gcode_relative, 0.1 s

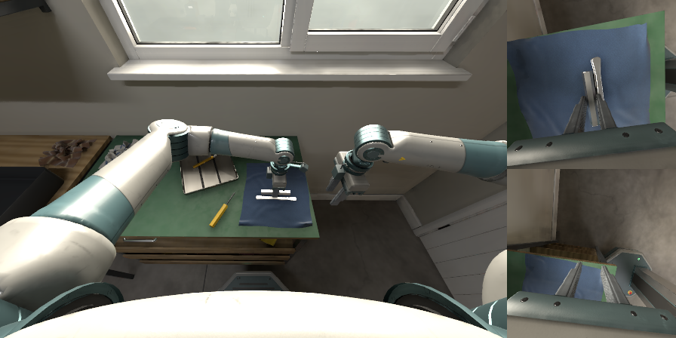R 432 -289 142, 0 0 -100, -100 1 0, 46. L 514 -97 27, 0 0 -100, -100 4 0, 24. Base. Head 0 52. Camera 131 -3 688, 61 0 -79, 0 -100 0

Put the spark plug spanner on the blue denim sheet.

T2 G91 G1 X-0.4 Y-0.1 Z0.0 A0.0 B0.0 C0.0 S18.9
